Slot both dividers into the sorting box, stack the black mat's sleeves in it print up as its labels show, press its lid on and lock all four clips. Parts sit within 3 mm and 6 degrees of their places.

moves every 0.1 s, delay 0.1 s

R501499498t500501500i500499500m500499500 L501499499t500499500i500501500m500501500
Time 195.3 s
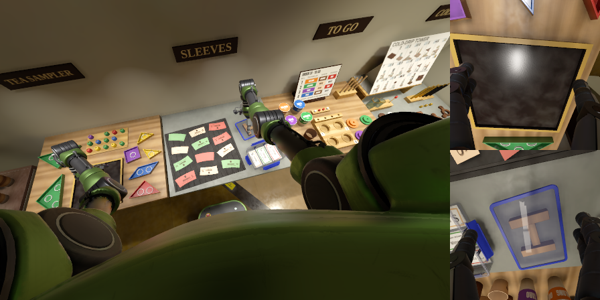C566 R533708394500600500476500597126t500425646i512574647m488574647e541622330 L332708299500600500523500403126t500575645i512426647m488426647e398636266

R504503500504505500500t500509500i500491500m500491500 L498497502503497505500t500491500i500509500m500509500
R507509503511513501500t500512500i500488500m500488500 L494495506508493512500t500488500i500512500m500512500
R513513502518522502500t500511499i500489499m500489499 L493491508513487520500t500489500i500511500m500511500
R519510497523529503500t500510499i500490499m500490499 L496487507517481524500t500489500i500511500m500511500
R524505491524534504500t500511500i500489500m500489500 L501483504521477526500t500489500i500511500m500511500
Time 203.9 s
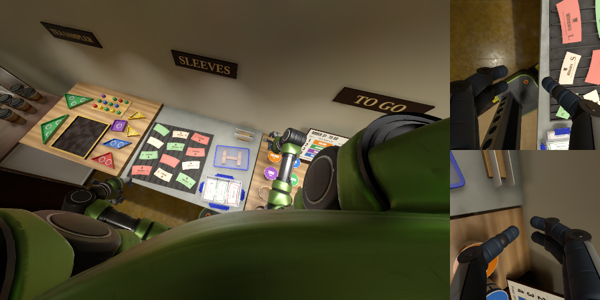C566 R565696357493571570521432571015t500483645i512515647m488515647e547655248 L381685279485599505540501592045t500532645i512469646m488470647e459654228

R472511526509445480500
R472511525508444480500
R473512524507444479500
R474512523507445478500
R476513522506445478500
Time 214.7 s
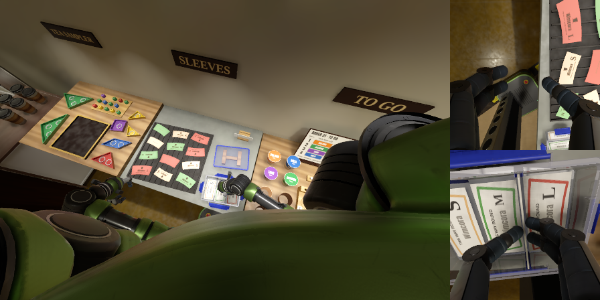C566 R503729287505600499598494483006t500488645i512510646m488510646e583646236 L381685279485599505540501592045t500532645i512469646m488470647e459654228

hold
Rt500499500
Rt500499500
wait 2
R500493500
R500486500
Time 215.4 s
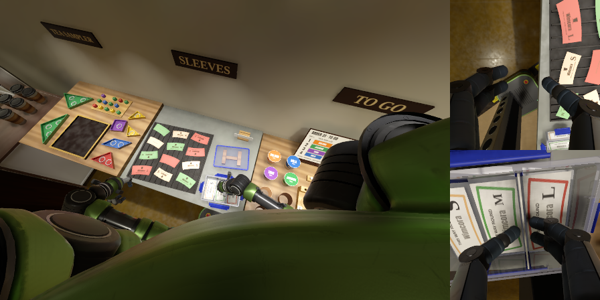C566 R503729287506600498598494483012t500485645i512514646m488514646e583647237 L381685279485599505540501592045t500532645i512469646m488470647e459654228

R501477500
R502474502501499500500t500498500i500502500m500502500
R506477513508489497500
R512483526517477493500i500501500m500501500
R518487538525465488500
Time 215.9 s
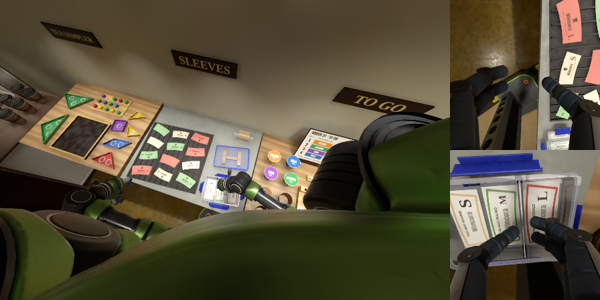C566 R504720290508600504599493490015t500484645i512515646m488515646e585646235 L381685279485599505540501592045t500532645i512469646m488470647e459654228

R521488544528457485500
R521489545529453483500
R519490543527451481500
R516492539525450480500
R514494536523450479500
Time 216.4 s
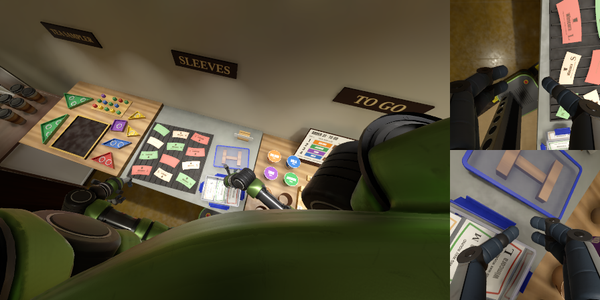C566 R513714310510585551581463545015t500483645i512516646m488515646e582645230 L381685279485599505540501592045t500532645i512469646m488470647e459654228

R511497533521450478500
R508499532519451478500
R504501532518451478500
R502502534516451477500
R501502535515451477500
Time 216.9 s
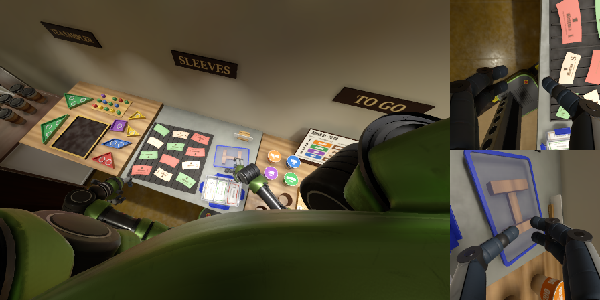C566 R516713326485565574517427567015t500483645i512516646m488515646e575646226 L381685279485599505540501592045t500532645i512469646m488470647e459654228

R500502538514451476500
R501502539513451476500
R503502541512451475500
R506502542510450473500
R508503543509449472500
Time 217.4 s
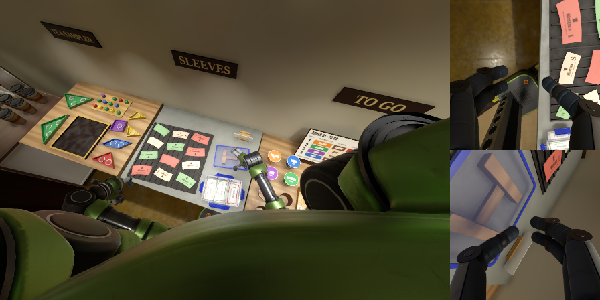C566 R516714343453562563446423535015t500483645i512516646m488515646e561651232 L381685279485599505540501592045t500532645i512469646m488470647e459654228

R510503542507448471500
R512503541506448470500
R515503538504448469500
R516503536503448469500
R517503534501448469500
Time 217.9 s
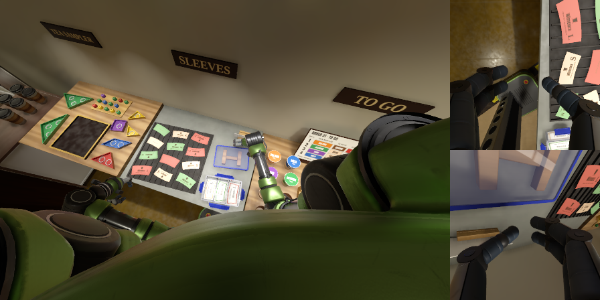C566 R520716361448580528416456468015t500483645i512516646m488515646e552655253 L381685279485599505540501592045t500532645i512469646m488470647e459654227

R518501533500448468500
R519499532499450468500
R518497531498453470500
R515496527498460474500
R512495522499469480500
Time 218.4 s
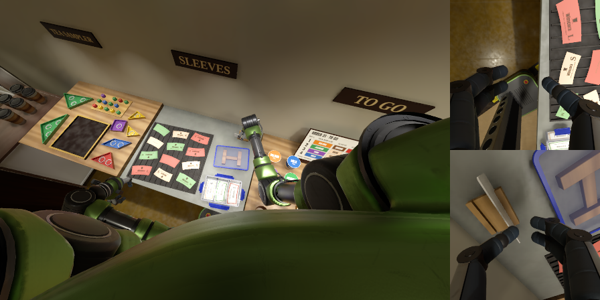C566 R529717375482598498451489414015t500483645i512516646m488515646e548654275 L381685279485599505540501592045t500532645i512469646m488470647e459654227

R508496513499481487500
R504498506500491494500
hold
hold
R501499498
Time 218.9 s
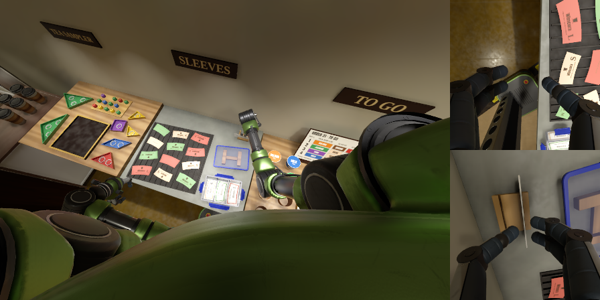C566 R532716380498600494471494405015t500483645i512516646m488515646e546653282 L382685279485599505540501592045t500532645i512469646m488470647e459654227

hold
hold
R501511499
R501521500500499500500
R501529500
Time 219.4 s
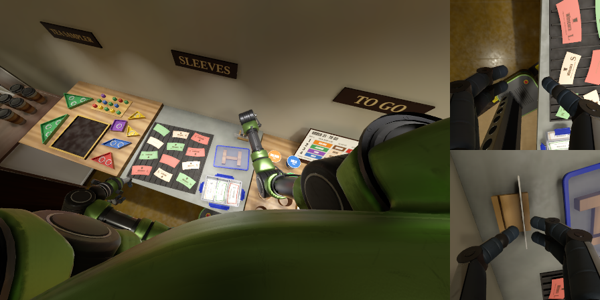C566 R532718380498600494471494405015t500483645i512516646m488515646e546653282 L382685279485599505540501592045t500532645i512469646m488470647e459654227

R501528500
R500522499
R500514499
R500506499
hold
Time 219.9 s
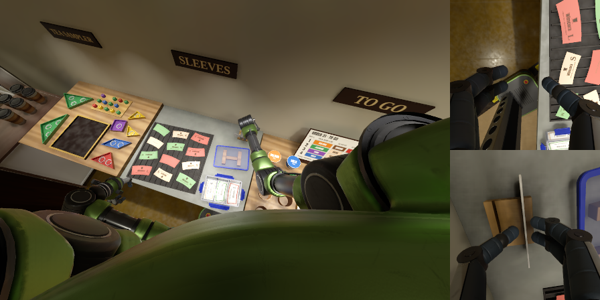C566 R532728380498600494471494404015t500483645i512516646m488515646e546652284 L381685279485599505540501592045t500532645i512469646m488470647e459654227

hold
Rt500503500i500496500m500496500
Rt500504500i500495500m500495500
Rt500504500
Rt500504500i500495500m500495500
Rt500504500i500495500m500495500
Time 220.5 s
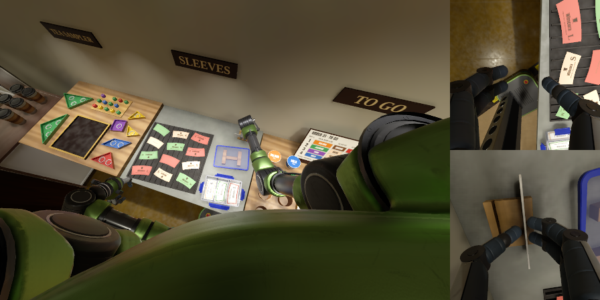C566 R532729380498600494471494404007t500487645i512511646m488511646e546652284 L382685279485599505540501592045t500532645i512469646m488470647e459654227

Rt500504500i500495500m500495500
Rt500504500i500495500m500495500
Rt500501499i500499499m500499499
Rt500505498i500496498m500496498
Rt500509496i500494497m500494497
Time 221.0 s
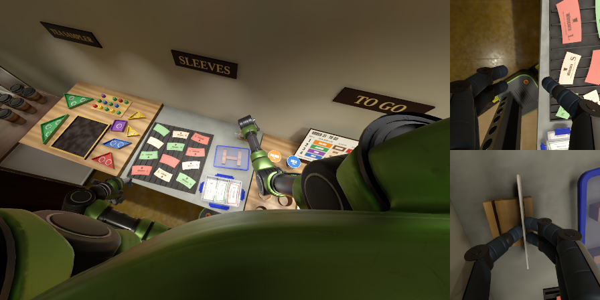C566 R532728380498600494471494404000t500490645i512507647m488507647e546652284 L382685279485599505540501592045t500532645i512469646m488470647e459654227

Rt500510495i500493496m500493496
Ri500492496m500492496
Rt500509496m500492497
Ri500492497
hold
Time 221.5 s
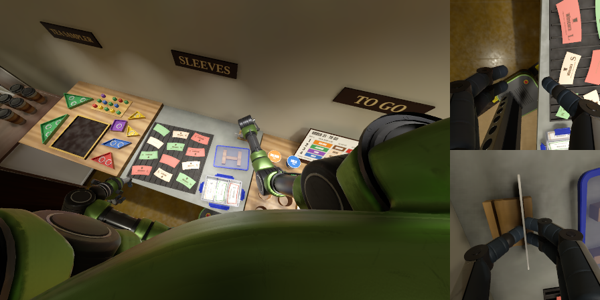C566 R532729380498600494471494404000t500492644i512507646m488506646e546652284 L382685279485599505540501592045t500532645i512469646m488470647e459654227

hold
R501496499
R501491499
R500483499
R499478499500502501500
R493477496501513508500
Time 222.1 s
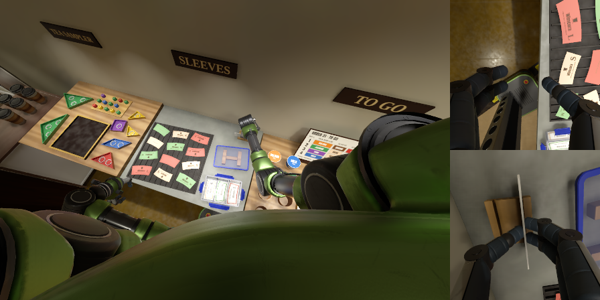C566 R532726380498600494471494404000t500492645i512506646m488506646e546652283 L382685279485599505540501592045t500532645i512469646m488470647e459654227

R486478492502526517500
R480478487503539526500
R476477484503547530500
R476480477501551532500
R476485471498553532500
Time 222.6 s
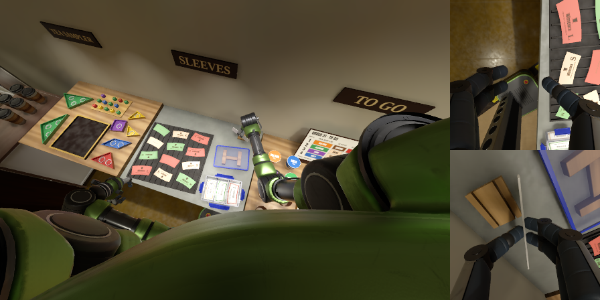C566 R525716377471596504438484423000t500492645i512506646m488506646e548654276 L382685279485599505540501592045t500532645i512469646m488470647e459654227

R478491463495554531500
R479496458493555530500
R481500454491555528500
R483501451489555527500
R485501451488554525500
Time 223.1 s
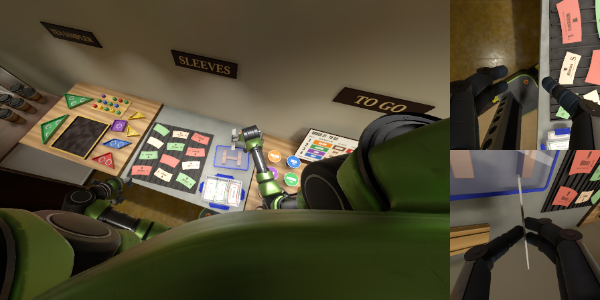C566 R514712362446576536417445492000t500492645i512506646m488506646e552655257 L382685279485599505540501592045t500532645i512469646m488470647e459654227

R487500451487553523500
R489499453487552520500
R490498454487551519500
R490496457487549518500
R490493459486548517500
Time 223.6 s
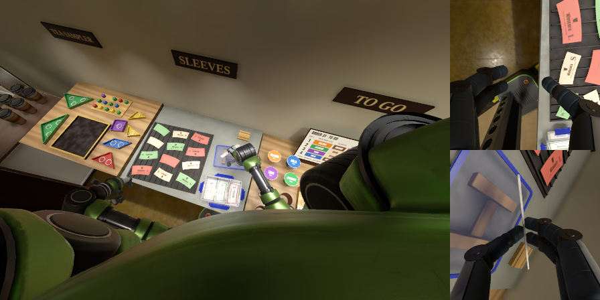C566 R509711341463569562462428558000t500492645i512506646m488506646e561653240 L381685279485599505540501592045t500532645i512469646m488470647e459654228

R489491462486548517500
R487490464486548516500
R484490465485549516500
R482489466484549517500
R479490465482550518500
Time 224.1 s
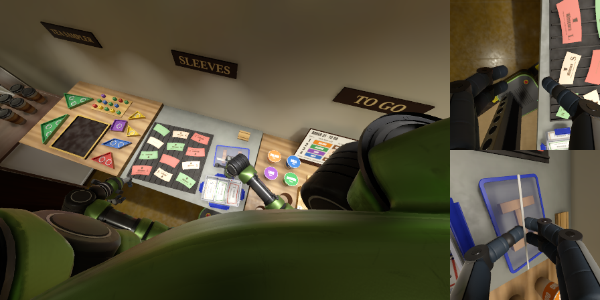C566 R504708324494577563532442575000t500492645i512506646m488506646e571651238 L381685279485599505540501592045t500532645i512469646m488470647e459654228

R476493465481551518500
R474498462478551518500
R473504459476551517500
R475511455474551515500
R477516454473549513500
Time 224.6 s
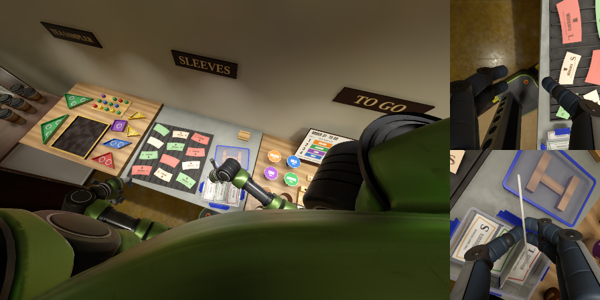C566 R493706307510594534590477537000t500492645i512506646m488506646e573651244 L381685279485599505540501592045t500532645i512469646m488470647e459654228

R482518459475541510500
R487516467479532507500
R493510479487519504500
R497504490494509502500
hold
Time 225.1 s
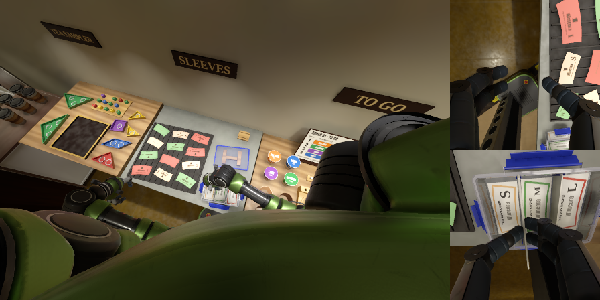C566 R486713290506600495599493484000t500492645i512506646m488506646e574652247 L381685279485599505540501592045t500532645i512469646m488470647e459654228

hold
hold
R500505500500499500500
R500510500500498500500
R500512500
R500509500
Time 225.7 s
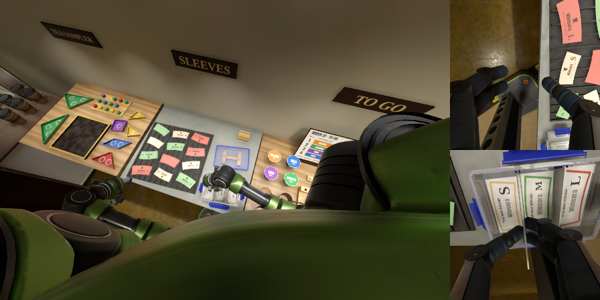C566 R485715289505600493598494483000t500492645i512506646m488506646e574652247 L381685279485599505540501592045t500532645i512469646m488470647e459654228

R501505501
R501503503m500491496
R501504503501500500500
R501506501502500500500
R500509498504500500500
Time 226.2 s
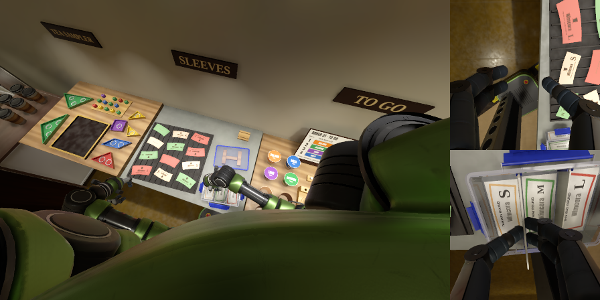C566 R485718290505600493598494484000t500492645i512506646m488506646e573652247 L381685279485599505540501592045t500532645i512469646m488470647e459654228

R500510497505500500500
R501508498
hold
hold
hold
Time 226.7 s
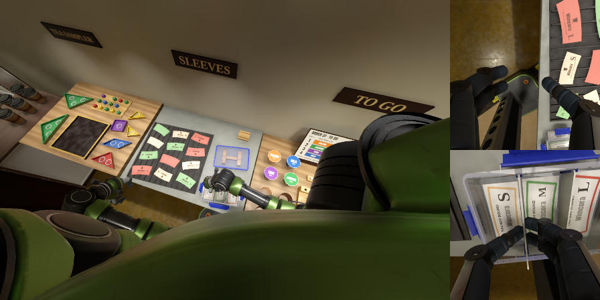C566 R485721290505600498598495484000t500492645i512506646m488506646e574652247 L381685279485599505540501592045t500532645i512469646m488470647e459654228

R500508499
R500516499
R500519499
R500516499
R500511499
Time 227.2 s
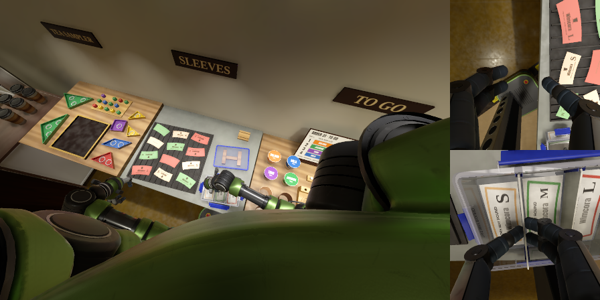C566 R485726290505600498598495484000t500492645i512506646m488506646e574652248 L381685279485599505540501592045t500532645i512469646m488470647e459654228

R500507499t500506498i500494498m500493497
Rt500502499i500498499m500498499
Rt500499500i500501500m500501500
Rt500498500i500502500m500502500
Rt500497500i500503500m500503500
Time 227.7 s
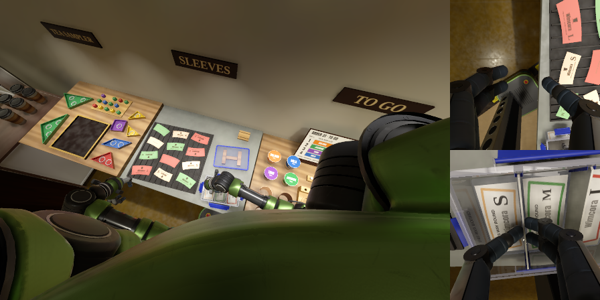C566 R485729290505600498598495484001t500490645i512508646m488508647e573652248 L381685279485599505540501592045t500532645i512469646m488470647e459654228

Rt500496500i500504500m500504500
Rt500497500i500505500m500505500
R501500500m500504500
Rm500503500
Rt500499500
Ri500501500
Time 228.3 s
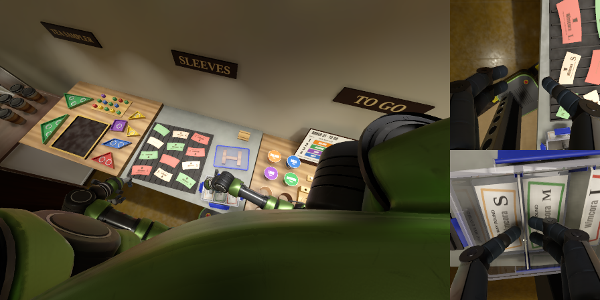C566 R485729290505600498598495484010t500486645i512513646m488513646e573652248 L381685279485599505540501592045t500532645i512469646m488470647e459654228

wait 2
R500493499
R500486499
R501477499
R501474500501498499500t500495500i500505500m500505500
R499476501506488496500t500487500i500513500m500513500
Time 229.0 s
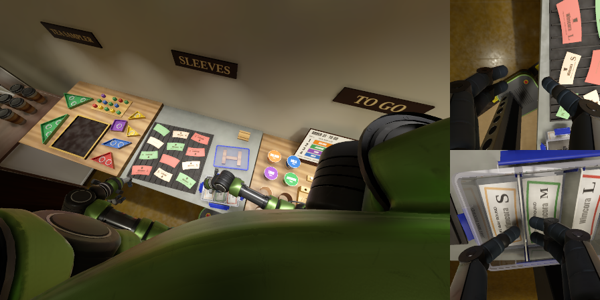C566 R485722290505600499599495484014t500484645i512515646m488515646e575652247 L381685279485599505540501592045t500532645i512469646m488470647e459654228

R496482503511475493500t500483500i500517500m500517500
R492485505517461491500i500513500
R490486506520453490500
R488485505521448489500
R487487504521447488500
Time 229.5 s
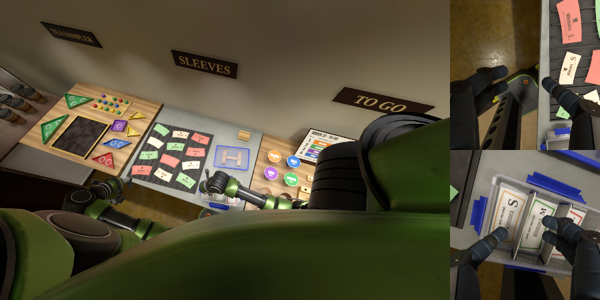C566 R483716292511596525594482529047t500467645i512531647m488531647e573652250 L381685279485599505540501592045t500532645i512469646m488470647e459654228

R486489504520446487500
R485492503519446487500
R483494503518446487500
R481496502518445486500
R478497502517445486500
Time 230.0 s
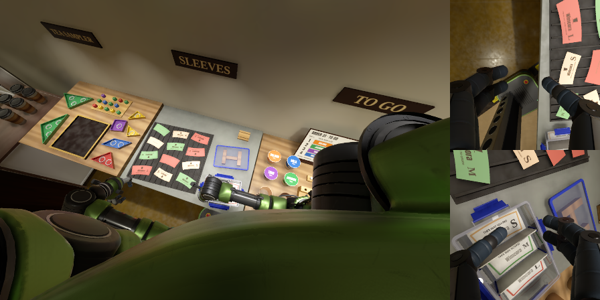C566 R476711295493582556539450578048t500467645i512532647m488532647e570654255 L381685279485599505540501592045t500532645i512469646m488470647e459654228

R474497503517445485500
R472498503516445485500
R469499502515445484500
R470503501513446482500
R470506501512446481500
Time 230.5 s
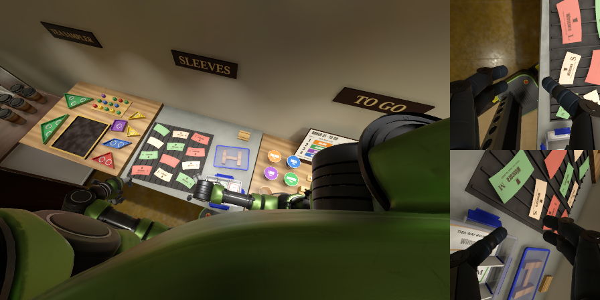C566 R463710296461573556460431561048t500467645i512532647m488532647e563655257 L381685279485599505540501592045t500532645i512469646m488470647e459654228

R473510501511446478500
R476513501509446476500
R480515501507447474500
R483516501505448472500
R486515502503449471500
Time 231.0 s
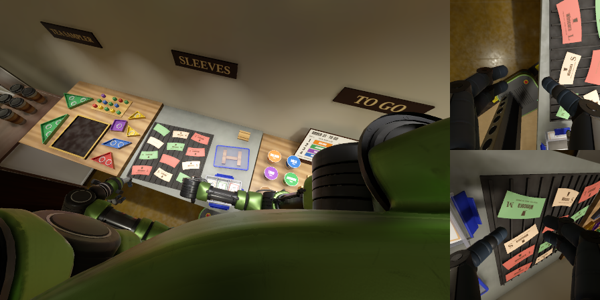C566 R451716297452583529413451495048t500467645i512532647m488532647e548655261 L382685279485599505540501592045t500532645i512469646m488470647e459654228

R488512502501450469500
R492507504499453468500
R494502505498456469500
R498498505497464473500
R500495504497473478500
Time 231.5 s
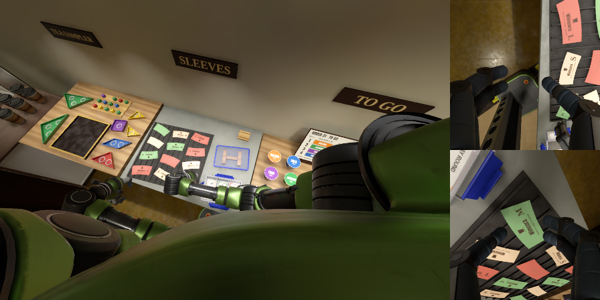C566 R447720298484599504427491432048t500467645i512532647m488532647e529653265 L382686279485599505540501592045t500532645i512469646m488470647e459654228

R501496503498484486500
R501497501
hold
hold
hold
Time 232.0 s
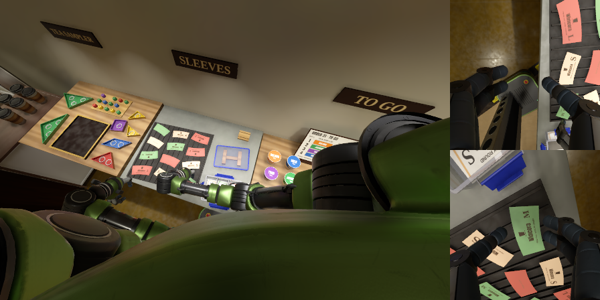C566 R447719299500600500441500419048t500467645i512532647m488532647e520650267 L382685279485599505540501592045t500532645i512469646m488470647e459654228

R502512498
R502524498
R502532498
R502531498501499501500
R502524499
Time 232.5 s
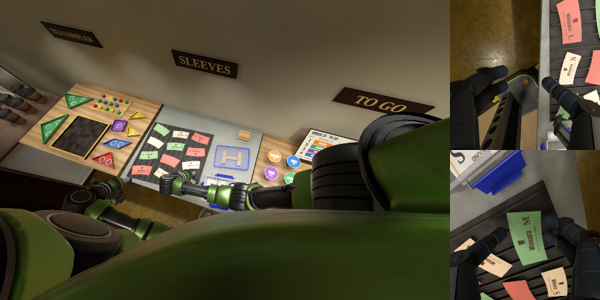C566 R448729299500600500441500419048t500467645i512532647m488532647e518649267 L382686279486599505540501592045t500532645i512469646m488470647e459654228

R501515499
hold
R501502499
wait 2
R502502500
hold
R502503500i500501501
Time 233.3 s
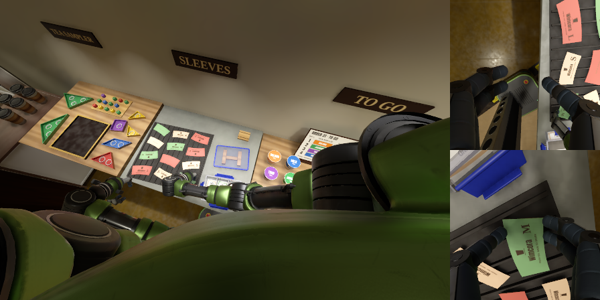C566 R447733299499600500442500419047t500467645i512531646m488532647e517649267 L382686279485599505540501592045t500532645i512469646m488470647e459654228

hold
hold
R501502499
R501501500t500504500i500497501m500496500
Rt500511500i500489501m500489500
Rt500503500i500498501m500498500
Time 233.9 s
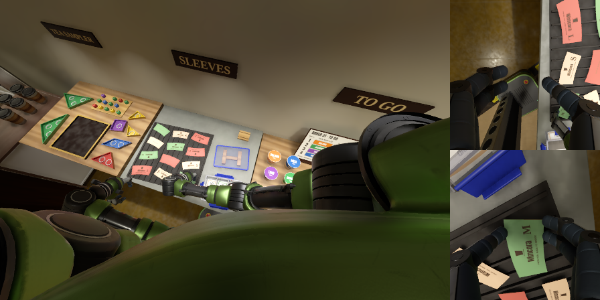C566 R447733299499600500442499419044t500469645i512531646m488530647e517649267 L382686279485599505540501592045t500532645i512469646m488470647e459654228

Rt500504499i500495499m500497499
R502502500t500503499i500495499m500497499
Rt500504499i500494499m500496499
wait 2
R502498500
R502495500
R502489500
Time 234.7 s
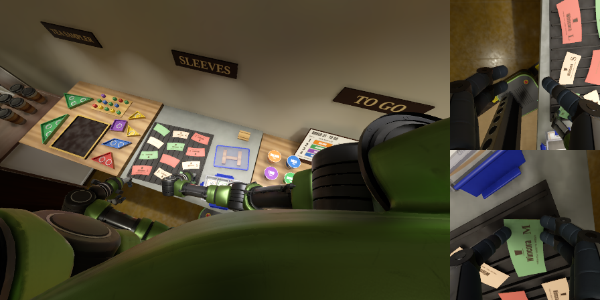C566 R447733299499600500442500419038t500473645i512528646m488527646e517649267 L382686279485599505540501592045t500532645i512469646m488470647e459654228

R503483499500498500500
R510477498501485500500
R521472496503470500500
R537465494507455498500
R551460493510446496500
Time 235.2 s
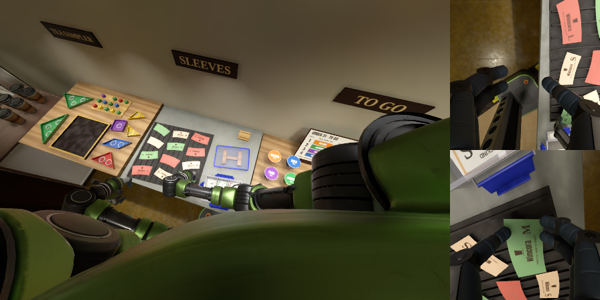C566 R450725298499600501455501411038t500473645i512528646m488527646e526652265 L382686279486599505540501592045t500532645i512469646m488470647e460654227

R562461492513441491500
R567467492516440486500
R565474492518441483500
R559479492519442481500
R551486492519444481500
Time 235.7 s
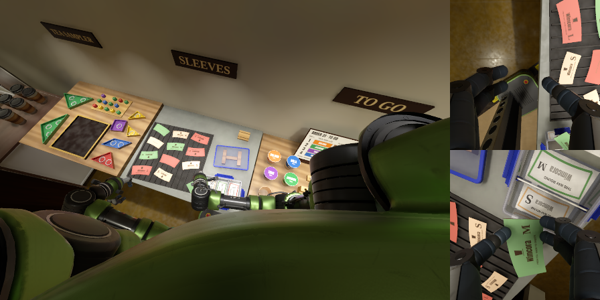C566 R475710296505597522540519410038t500473645i512528646m488527646e565654259 L381685279485599505540501592045t500532645i512469646m488470647e459654228

R544492493519447481500
R537499494516456484500
R529503495512466487500
R518504496507480492500
hold
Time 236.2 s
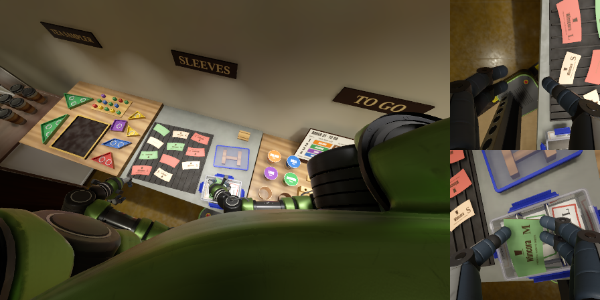C566 R494706293502586551593517468038t500473645i512528646m488527646e594645260 L381685279485599505540501592045t500532645i512469646m488470647e458654228

hold
hold
hold
hold
R501506501499497498500
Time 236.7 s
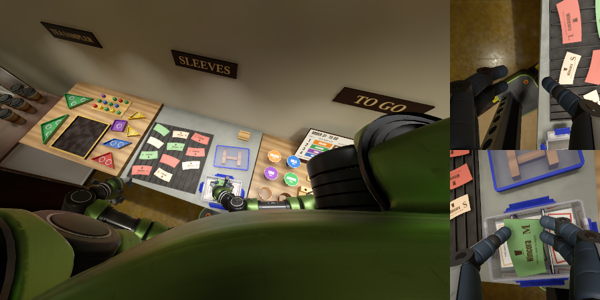C566 R496707293501585553596514476038t500473645i512528646m488527646e597644261 L381685279485599505540501592045t500532645i512469646m488470647e459654228

R501514503497494496500
R501523502
R500528501498497498500
R500528500
R500525500
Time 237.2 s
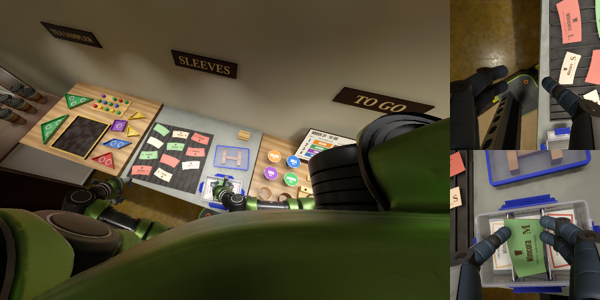C566 R496714294501586551598510481038t500473645i512528646m488527646e595644258 L381685279485599505540501592045t500532645i512469646m488470647e459654228

R500519500
R500514499
Rt500502500i500497500m500498500
R501503499t500499500i500501500m500501500
Rt500497500i500502500m500503500
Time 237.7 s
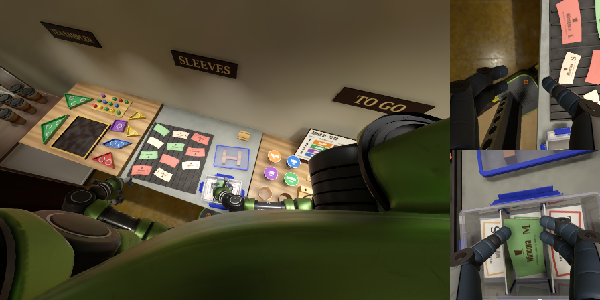C566 R496722294501586550598510481038t500473645i512527646m488527646e593646257 L381685279485599505540501592045t500532645i512469646m488470647e459654228

Rt500496500i500503500
hold
hold
hold
R500494500
R500487500
